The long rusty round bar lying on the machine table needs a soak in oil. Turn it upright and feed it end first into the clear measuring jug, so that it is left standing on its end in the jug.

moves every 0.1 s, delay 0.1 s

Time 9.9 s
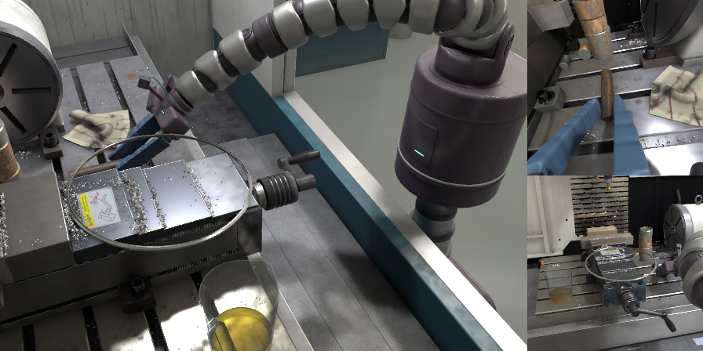C539 R410690495425558468460500592031e519612520

R497480498499500501490e492480511
R494469496e490473512
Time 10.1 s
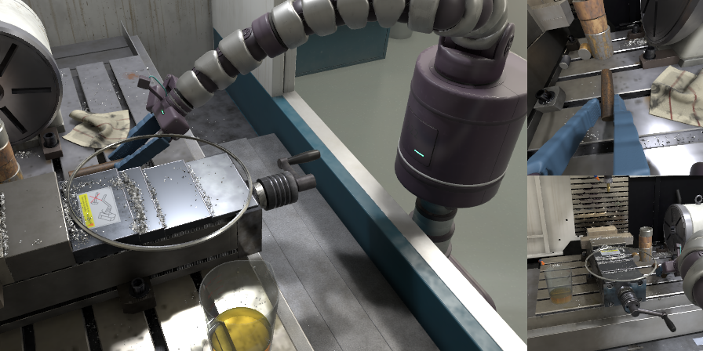C539 R410689495425559469461499592031e519611520

R490463496
R486461495498500502500
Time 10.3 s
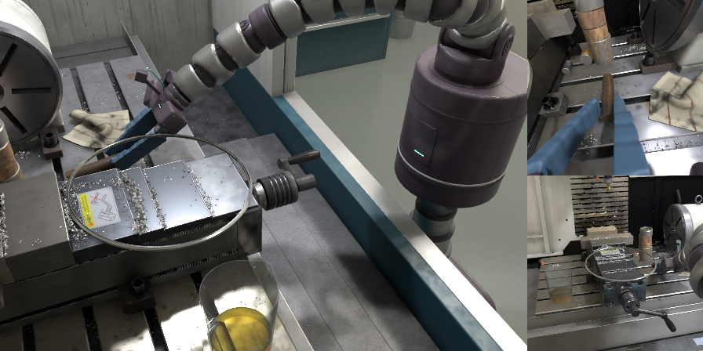C539 R408683494425558469461499592031e517605522

R482461493
R479468490498499502500
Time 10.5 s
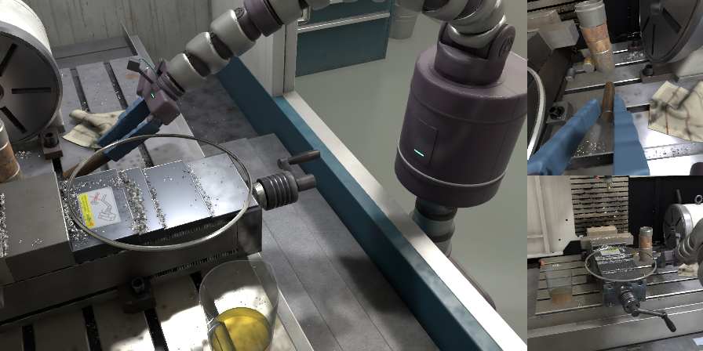C539 R406678493425558469461499592031e515598524

R478473490498499502500
R481480491498499503500
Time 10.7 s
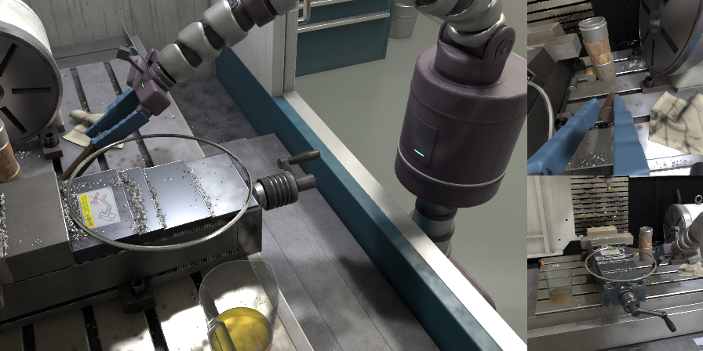C539 R400669491424557469461499592031e511594524

R486484493
R495482496499500500500
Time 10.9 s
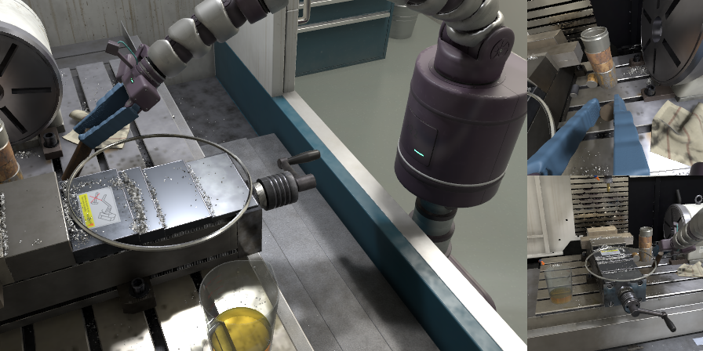C539 R396666489423556468461499592031e508593523

R505475499500500498500
R512466502500499497500
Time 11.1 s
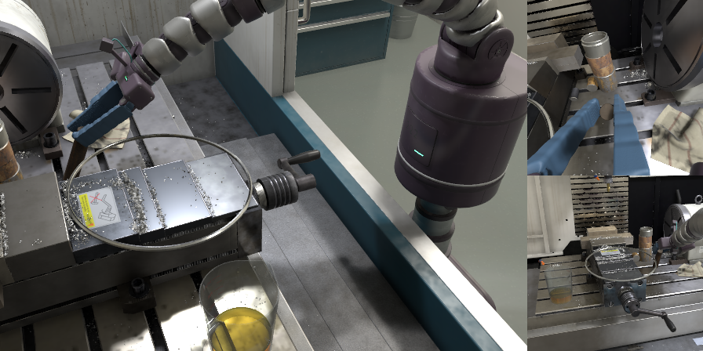C539 R394663489423556468461499592031e507592523

R517461505501498496500
R523456509502498496500
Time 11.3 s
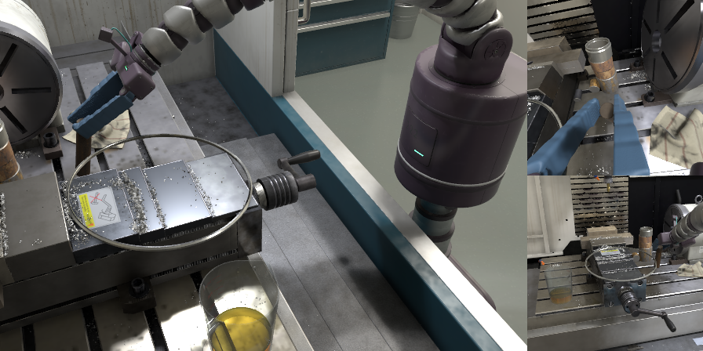C539 R396657488425558468461500592031e508585524

R529453511501497496500
R534454510501496496500
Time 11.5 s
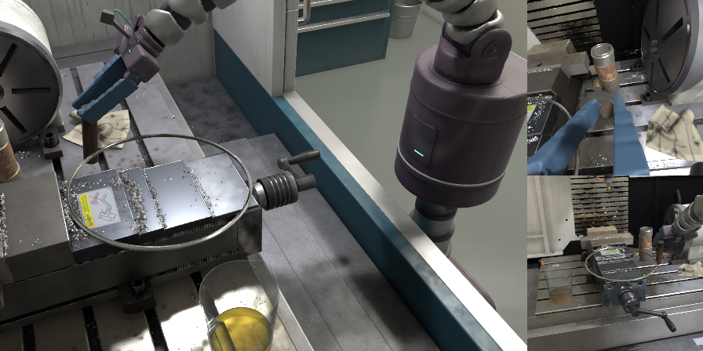C539 R401648490427560468459499591031e512576526

R536454509501496496500
R536454507502496497500
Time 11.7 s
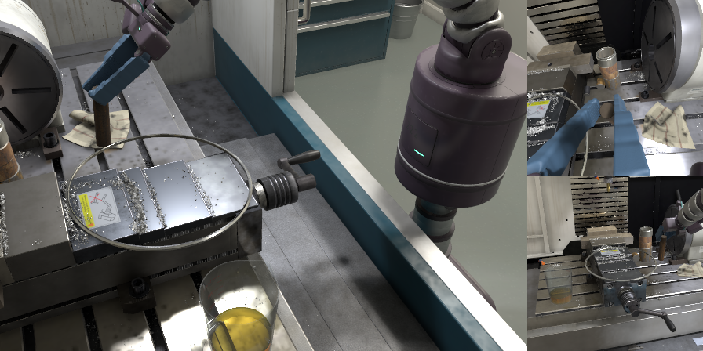C539 R408639492430563466456500590031e517566529

R536458502502494497500
R535465486501493497500
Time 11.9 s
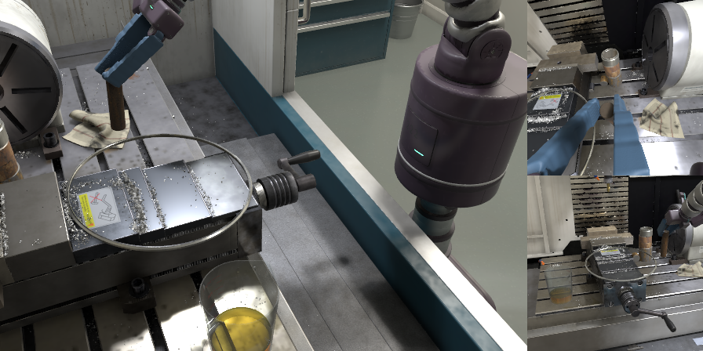C539 R416630494432565466454499589031e524556532

R533475470501492497500
R531486455501492497500
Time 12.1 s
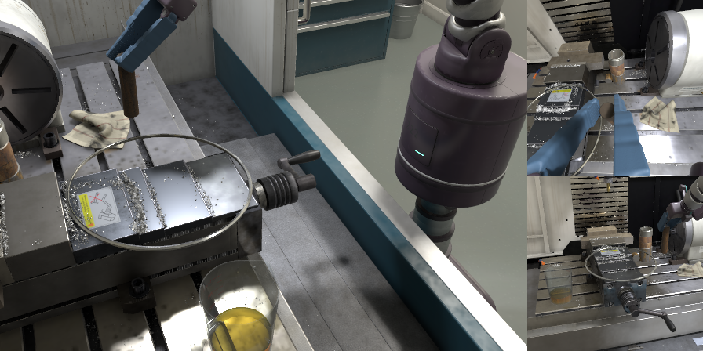C539 R423623492435567463450499586031e529550532

R527492450501492498500
R527493448500491498500
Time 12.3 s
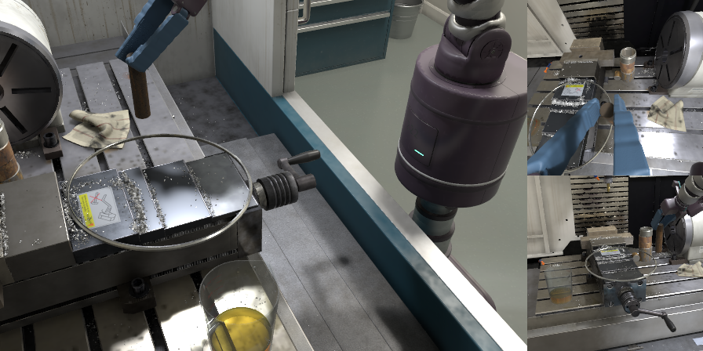C539 R430620483439569460445499583031e532547528

R527493449500491499500
R527493450500491499500
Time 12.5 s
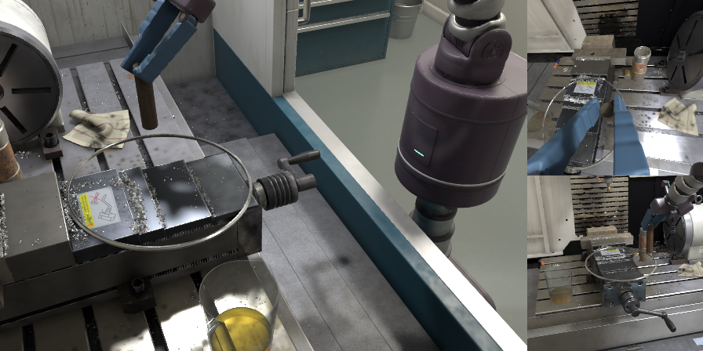C539 R435620471443570457439499580031e534546522

R527493449501491498500
R526493450501491498500
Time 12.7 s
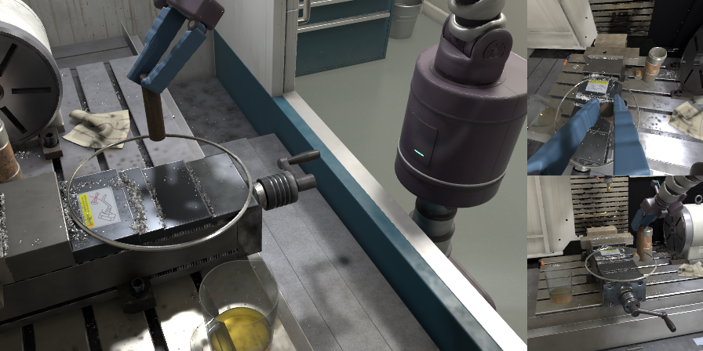C539 R440619461446571454435499576031e536545516

R525492450500491499500
R526494450500492499500
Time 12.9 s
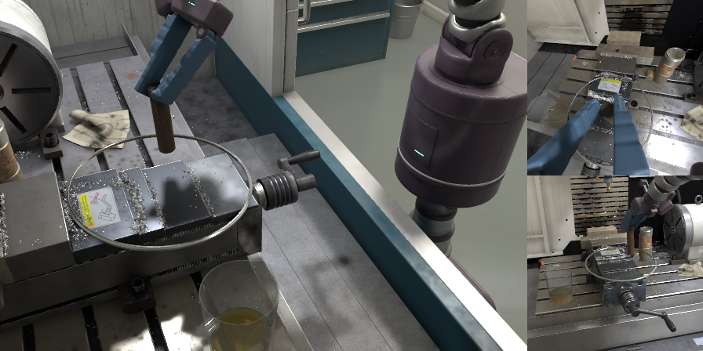C539 R444619452449572453431499572031e537545510

R526495450500492499500
R525496451500491499500
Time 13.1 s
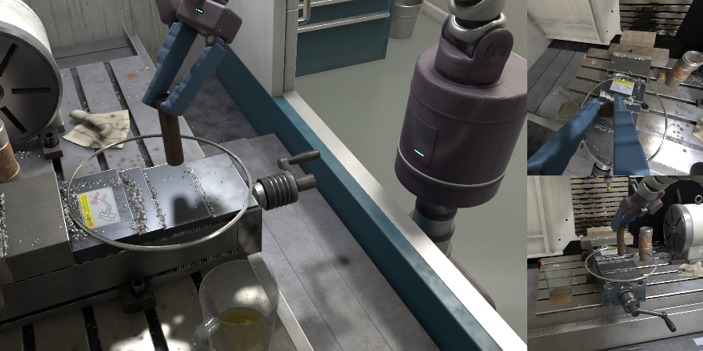C539 R451618438454573450426499567031e539546504

R525495451500491499500
R526496451500491499500
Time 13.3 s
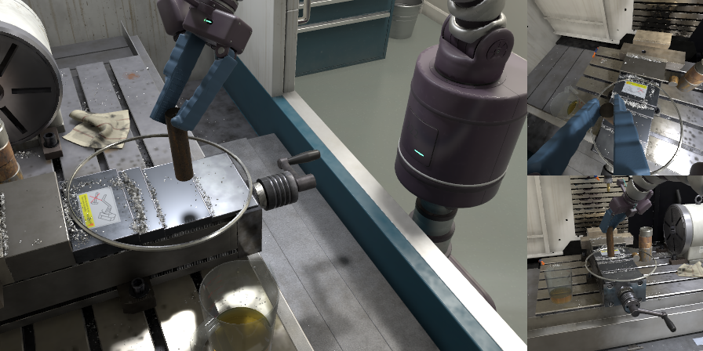C539 R455618430457574448423499563031e539548499

R526494450499491500500
R526497452500492499500
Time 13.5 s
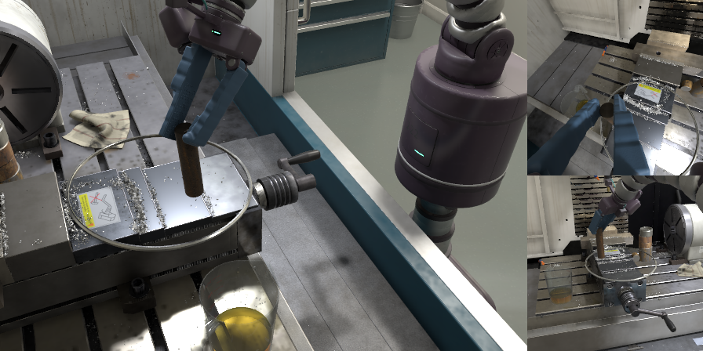C539 R461618416462575445418499557031e540550493

R525498452500492499500
R524498453499493500500
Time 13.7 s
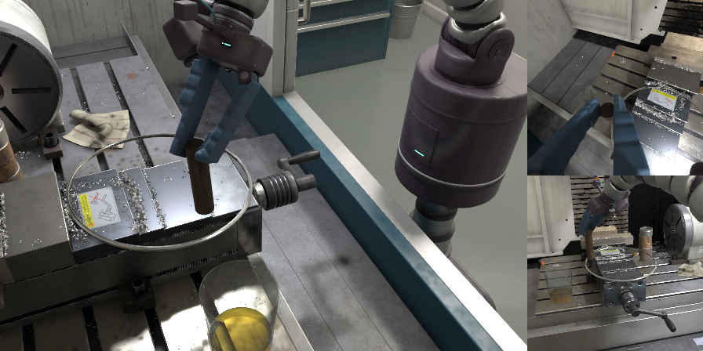C539 R467618405466575444414499552031e540553487

R523501455499493500500
R520500461499495500500
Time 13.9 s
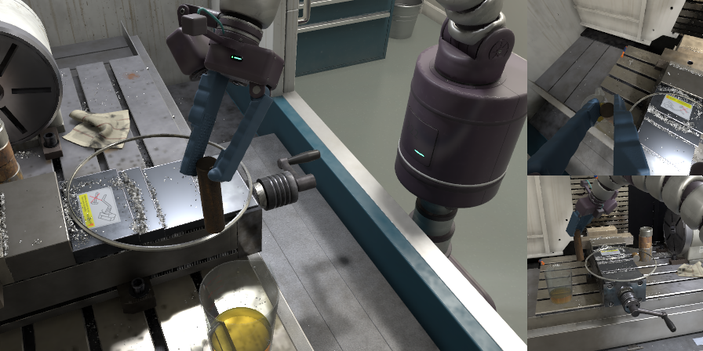C539 R470618397468576443412499548031e539557481

R517503468499496499500
R512501477498497500500
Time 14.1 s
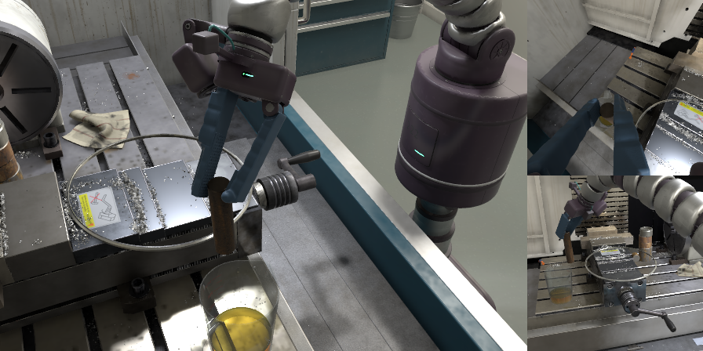C539 R475619387471576442410499544031e538563475

R509499485e500511487
R505497495e500505492
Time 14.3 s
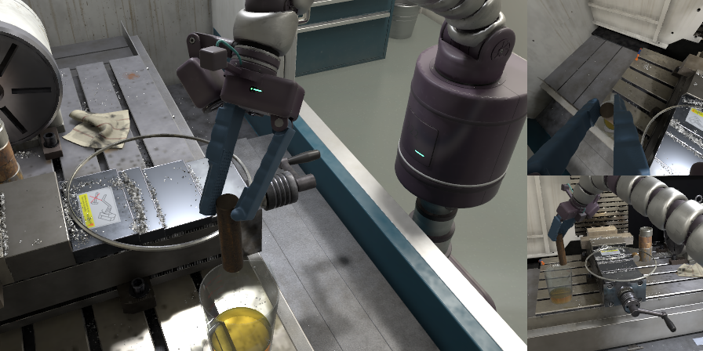C539 R479621379473575440409500541031e538567472

Re499503496
hold
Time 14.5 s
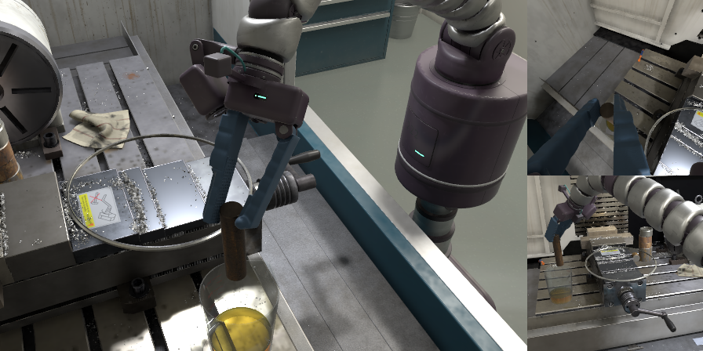C539 R480621377473575440409500541031e539567470

hold
hold
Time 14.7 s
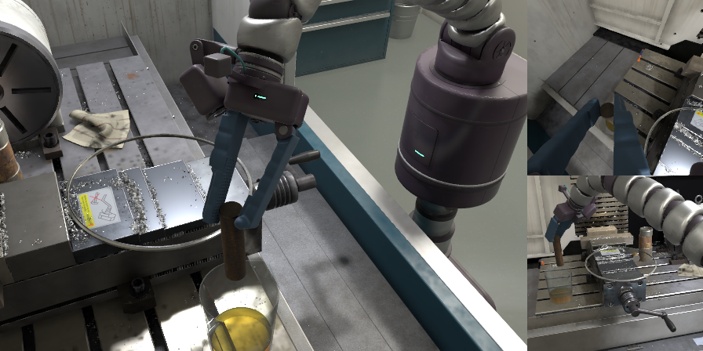C539 R480621377473575440409500541031e539567470

hold
R501504500499499500500
R501513499498499500500
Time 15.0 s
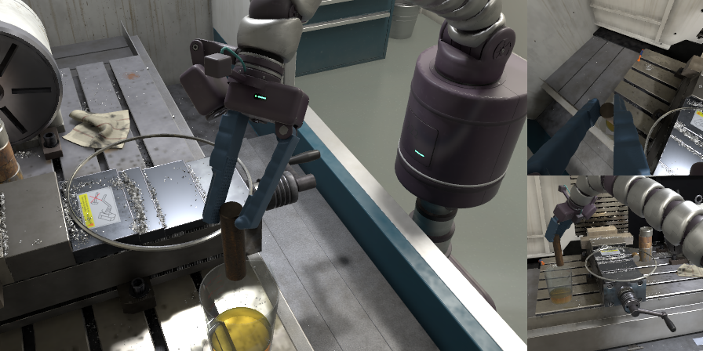C539 R480621377473575440409500541031e539567470

R501523499497499500500
R502528498496499501500
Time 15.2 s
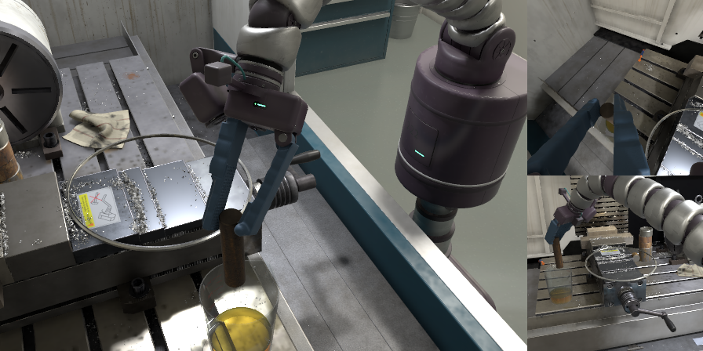C539 R480624376473574439409500541031e539567470

R502538499497500501500
R502543501
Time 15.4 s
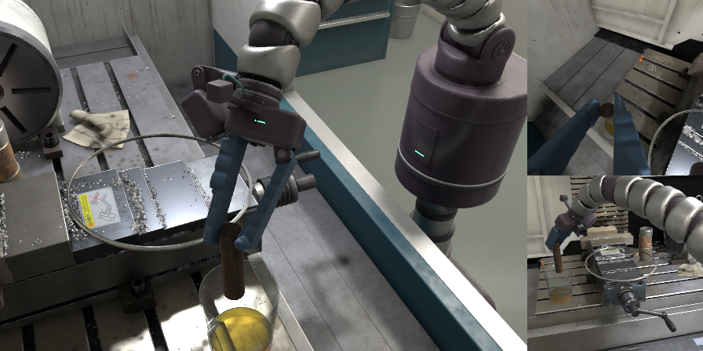C539 R479632375472571436408500540031e540569470

R502541502
R503539502500499499500
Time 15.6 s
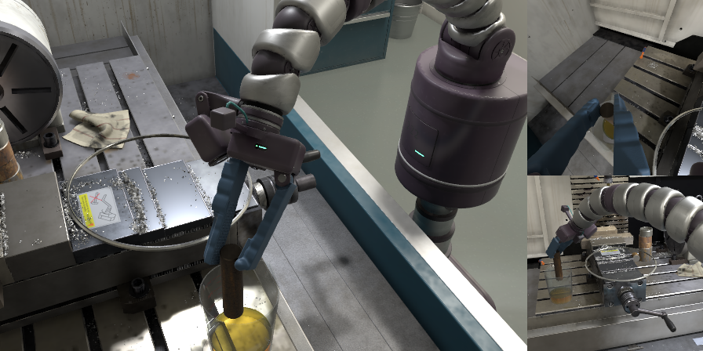C539 R479639375471570435409499541031e540572470

R503533503
R503527504
